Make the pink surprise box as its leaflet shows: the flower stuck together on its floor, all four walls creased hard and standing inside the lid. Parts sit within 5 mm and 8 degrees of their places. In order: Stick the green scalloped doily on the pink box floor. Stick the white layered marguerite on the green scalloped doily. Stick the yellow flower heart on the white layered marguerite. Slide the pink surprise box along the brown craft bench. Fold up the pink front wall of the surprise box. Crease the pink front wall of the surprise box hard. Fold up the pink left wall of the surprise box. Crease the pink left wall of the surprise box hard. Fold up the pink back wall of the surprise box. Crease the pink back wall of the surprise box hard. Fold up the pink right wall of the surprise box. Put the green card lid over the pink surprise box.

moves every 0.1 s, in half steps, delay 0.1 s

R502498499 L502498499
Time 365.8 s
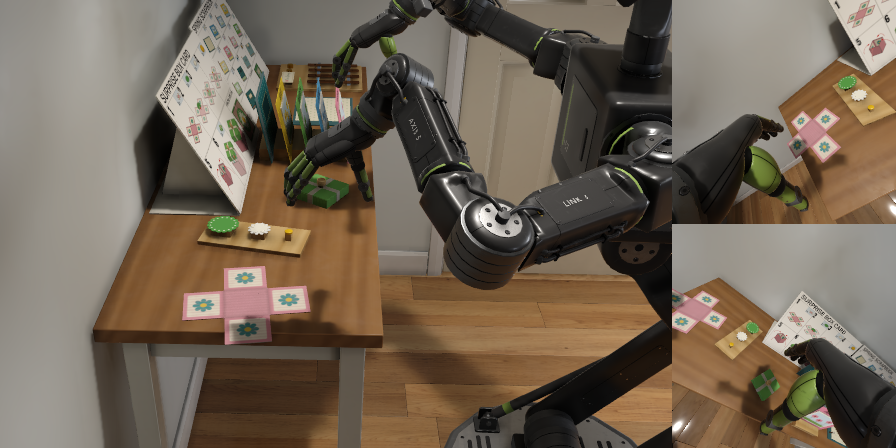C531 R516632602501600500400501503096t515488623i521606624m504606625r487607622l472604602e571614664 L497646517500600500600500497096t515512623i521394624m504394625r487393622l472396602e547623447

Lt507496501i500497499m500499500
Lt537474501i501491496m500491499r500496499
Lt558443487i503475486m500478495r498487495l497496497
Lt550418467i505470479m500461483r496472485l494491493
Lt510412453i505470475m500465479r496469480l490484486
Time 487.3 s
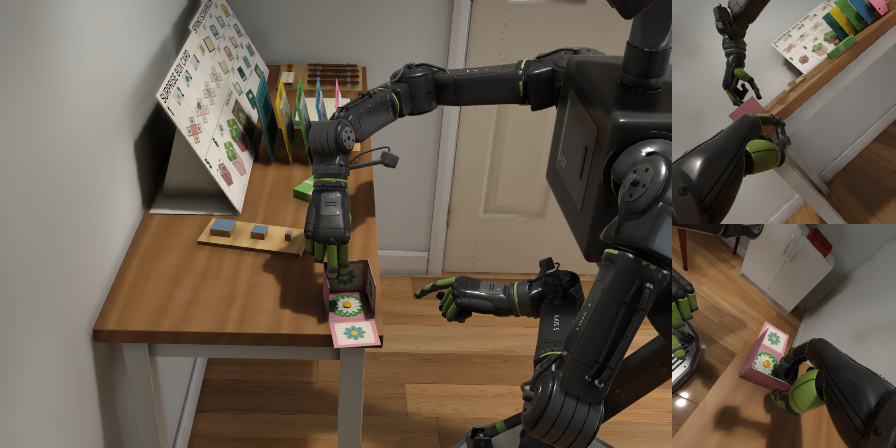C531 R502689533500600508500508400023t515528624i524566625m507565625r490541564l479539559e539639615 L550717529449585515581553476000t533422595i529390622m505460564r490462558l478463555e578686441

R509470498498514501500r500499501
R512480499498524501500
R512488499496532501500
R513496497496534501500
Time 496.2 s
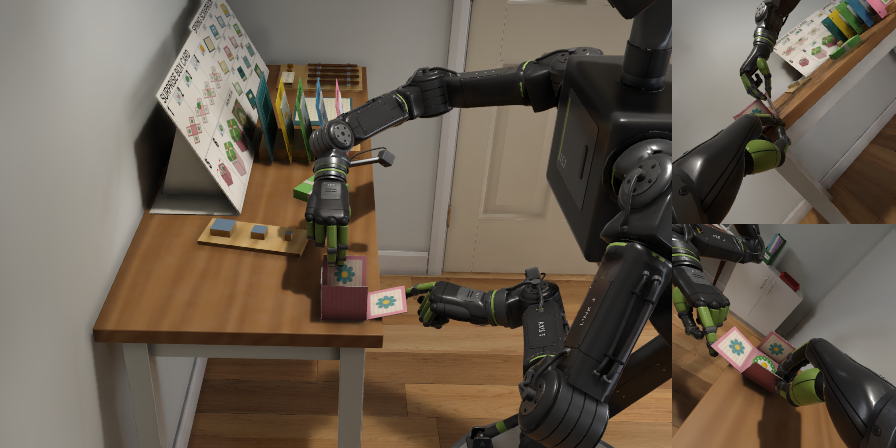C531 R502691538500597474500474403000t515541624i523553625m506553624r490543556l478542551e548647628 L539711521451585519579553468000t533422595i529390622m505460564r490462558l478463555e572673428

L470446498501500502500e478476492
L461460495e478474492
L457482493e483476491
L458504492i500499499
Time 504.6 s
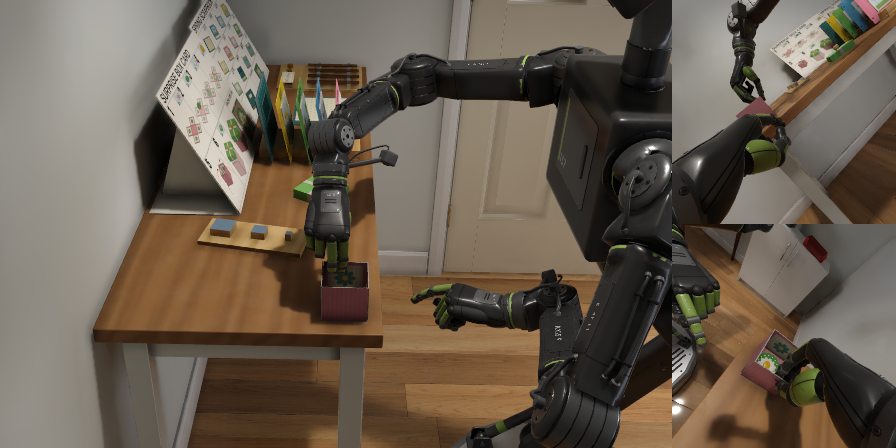C531 R502690533500600506500506400000t515541624i523553625m506553624r490543556l478542551e538635616 L548716520450585520578553469000t533422595i529390621m505460564r490462558l478463555e578677428

R503502500503500500500t501511496i499495498m500496498
Rt500504499i500498499m500498499
Rt500499500i500501500m500501500
Rt500497500i500503500m500503500
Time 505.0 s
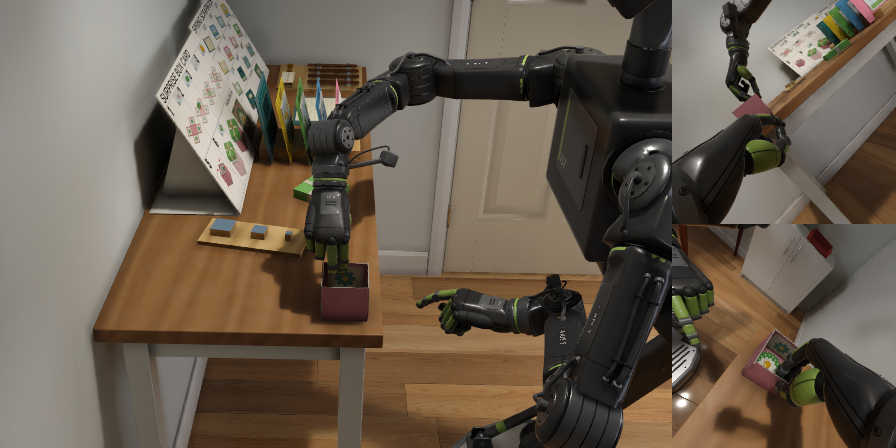C531 R502690533500600507501507400000t515540624i523553625m506553624r490543556l478542551e538635615 L550717521451585520579553468000t533422595i529390621m505460564r490462558l478463555e579678429

Rt500495500i500505500m500505500
Rt500488500i501513500m500512500r500499502l500498504
Rt500490500i500510500m500510501r500498506l500499503
Rr500499504l501498506
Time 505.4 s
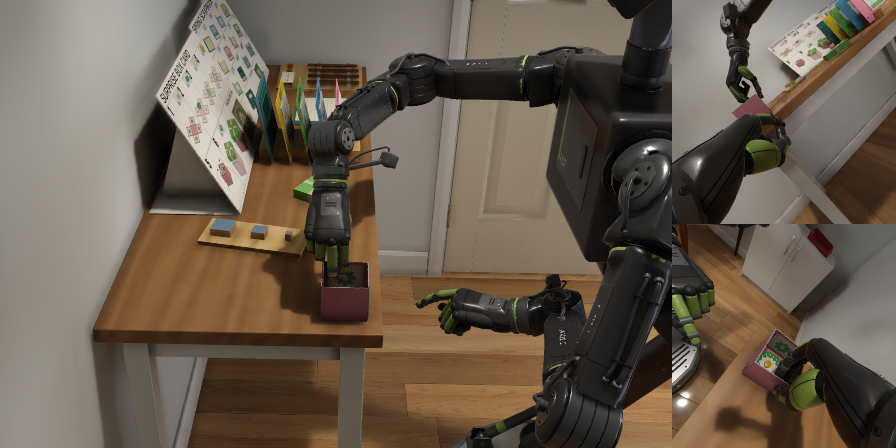C531 R502691533500600508500508400019t515530624i524564625m506564624r490542559l478540553e538635615 L550717521451585520579553468000t533422595i529390621m505460564r490462558l478463555e579678429

Rl501500503
Rr500500502l500500503
Rl500500502
Rr500500502
R503494500r500500502
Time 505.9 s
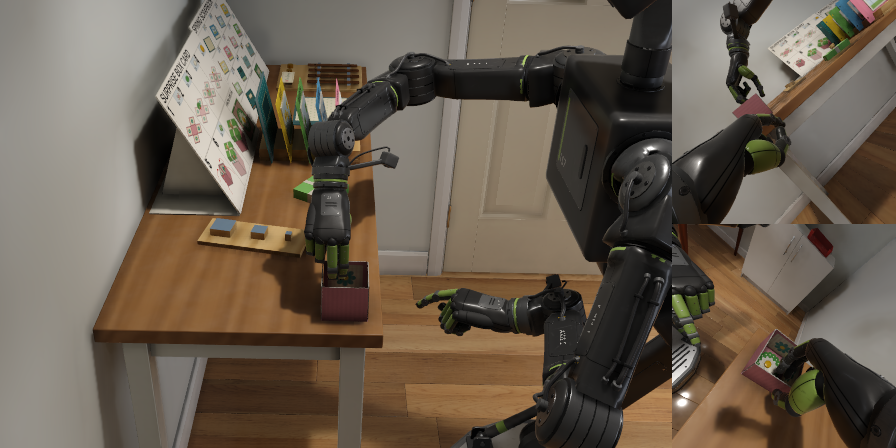C531 R502691533500600508500508400023t515528624i523566625m506566625r490541563l478540558e538635615 L550717521451585520579553468000t533422595i529390621m505460564r490462558l478463555e579678429

R503480500r500500502l501500501
R501466502500502500500t500493500i500507500m500507500r500500502
R502462506498508501500m500508500
R501468512498514501500m500506500r500499501l500499501
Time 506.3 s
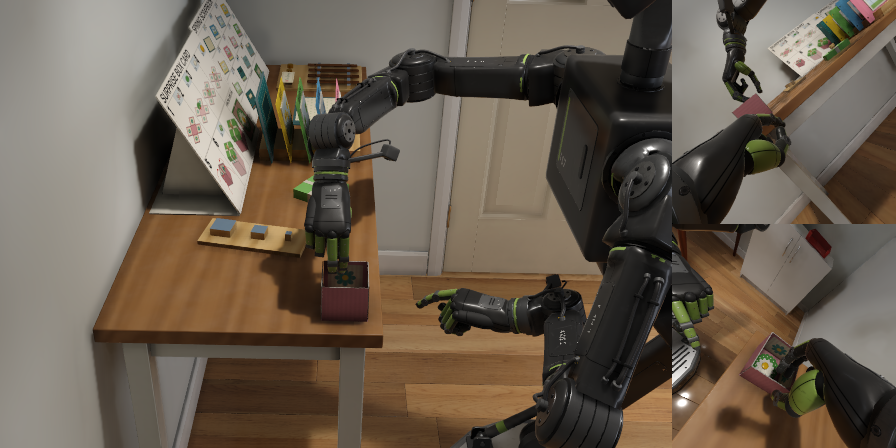C531 R502685533500600507498507400033t515523624i523571625m506571625r490541565l479540559e538632617 L550717521451585520579553468000t533422595i529390621m505460564r490462558l478463555e579678429

R502480519496524501500r500499501
R502490522493530501500
R503494523493534501500
R503494523494534502500
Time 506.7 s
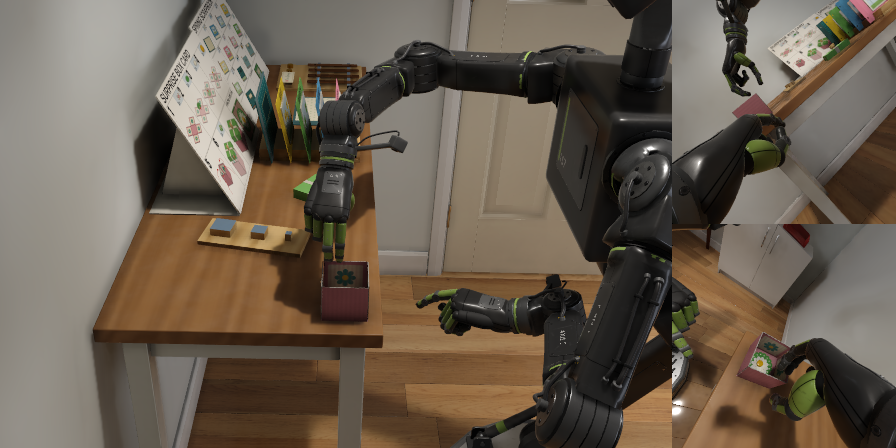C531 R502683537501600504477504403037t514521624i523572625m506573625r490540566l479539560e541631624 L550717521451585520579553468000t533422595i529390621m505460564r490462558l478463555e579678429

R501494524494534502500e519486534
R501496524493534501500
R503496523493534501500
R503496523493534501500
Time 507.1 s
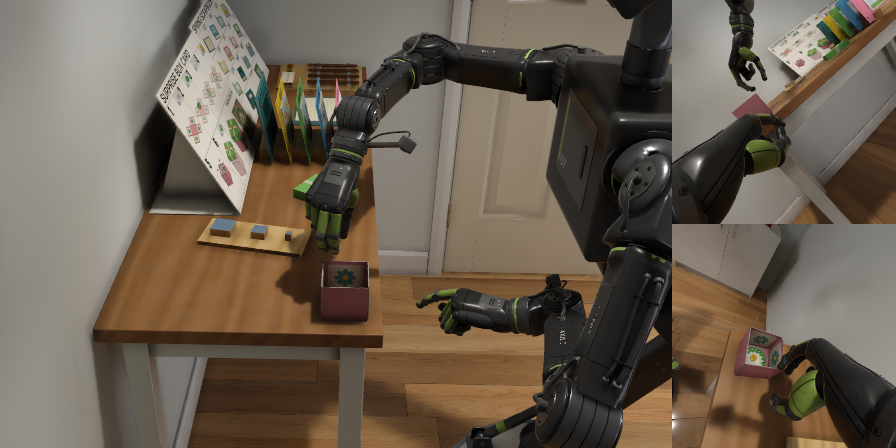C531 R502682543500600498450498414037t515521624i523572625m506573625r490540566l479539560e546629631 L550717521451585520579553468000t533422595i529390621m505460564r490462558l478463555e579678429

R502496526496534501500
R502496526496534501500
R501496524493534501500
R501498527493532501500
